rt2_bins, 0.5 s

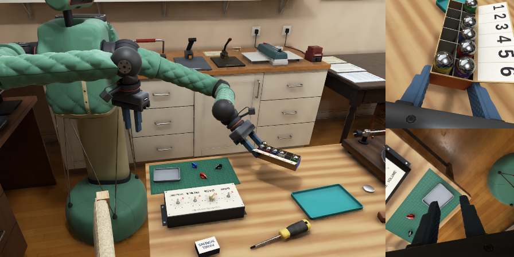R 631 350 248, 0 -1 -100, -48 -88 1, 29. L 555 803 89, 48 63 -60, 80 -60 0, 51. Camera 1414 498 677, -87 5 -49, 5 100 0

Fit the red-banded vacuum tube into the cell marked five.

0 128 128 128 128 128 128 187 120 203 104 128 128 211 157
